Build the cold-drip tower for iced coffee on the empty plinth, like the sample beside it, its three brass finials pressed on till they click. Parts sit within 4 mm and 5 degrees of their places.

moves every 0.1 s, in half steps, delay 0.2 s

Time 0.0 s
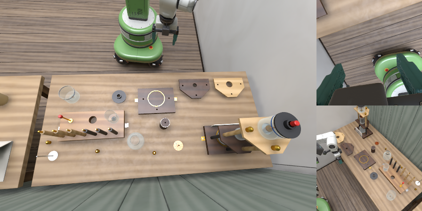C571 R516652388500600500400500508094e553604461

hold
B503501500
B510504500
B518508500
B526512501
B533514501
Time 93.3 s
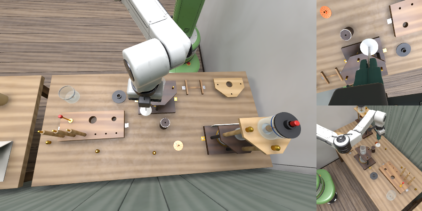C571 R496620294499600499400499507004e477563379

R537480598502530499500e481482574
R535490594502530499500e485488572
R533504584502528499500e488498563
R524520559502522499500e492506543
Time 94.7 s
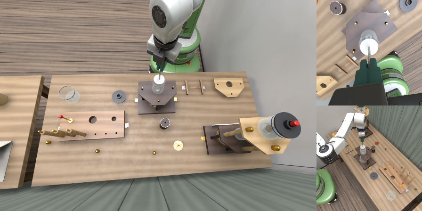C571 R509619327500600500411500545004e471561404

R502552499
R500566500
R500574500
R500566500e502540499
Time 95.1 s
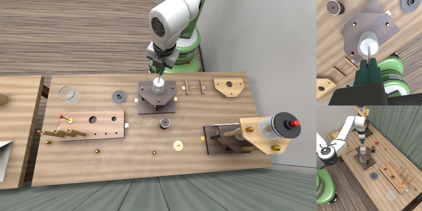C571 R509627327500600500411500545004e470566404

R500550500e502526499
R500526500e499510503
R500508500
hold
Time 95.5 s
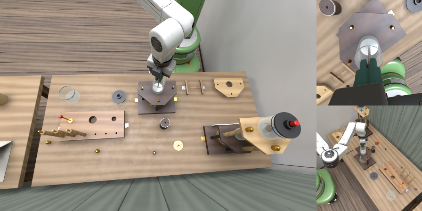C571 R509641327500600500411500545004e471574404

hold
R500502500500500500513
R500500500
hold
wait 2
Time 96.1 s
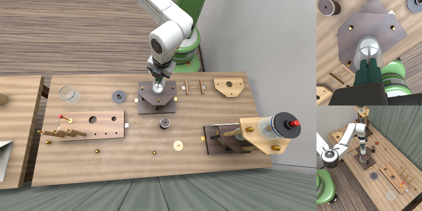C571 R509642327500600500411500545004e471574404

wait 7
R501500502
hold
hold
hold
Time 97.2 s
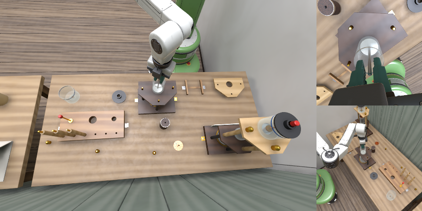C571 R509642327500600500411500545017e471574404

R500476500
R499454498500500500540
R495454492500498500540
R490472480500496500540
R481504453500494500540
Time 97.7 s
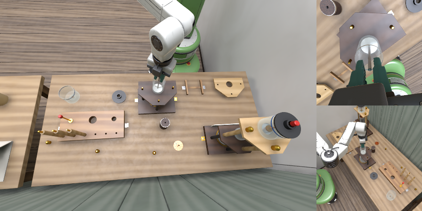C571 R509636327500600500411500545017e471571403

R477534427500490500540
R482558414500488500500e519532426
R494570413498488501500e524538423
R511578417498488501500e528542425
